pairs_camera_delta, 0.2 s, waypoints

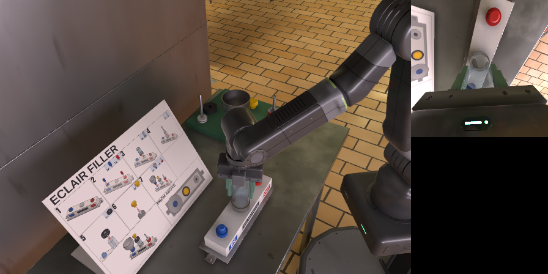R 93 147 892, 7 74 67, 98 9 -20, 46. Camera 1668, -7 -74 -67

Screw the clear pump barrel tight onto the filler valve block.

position x=+0 y=+0 z=+1 rotation rx=+1.8 ry=+19.1 rz=+17.1 grip=-5
